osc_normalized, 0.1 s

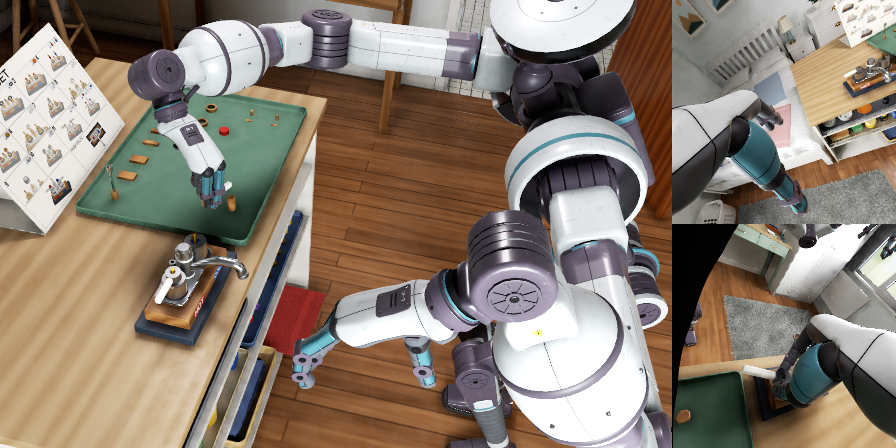R 766 133 999, -1 1 -100, -66 75 1, 10, tips 23 37 153, 23 78 155, 9 55 79. L 451 679 1229, 0 0 -100, -100 0 0, 119, tips 21 14 152, 30 -130 154, 6 -130 154. Camera 505 1171 1927, 0 -73 -68, -100 -6 6

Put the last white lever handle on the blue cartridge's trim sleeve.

[0.019, 0.105, -0.001, 0.003, -0.002, 0.157, 1.00, 0.000, 0.000, 0.000, 0.000, 0.000, 0.000, 0.000, 0.000, 0.000, 0.000, 0.000, 0.000, 0.000, 0.000, 0.000, -1.00, 0.000, 0.000, 0.000, 0.000, 0.000, 0.000, 0.000, 0.000, 0.000]
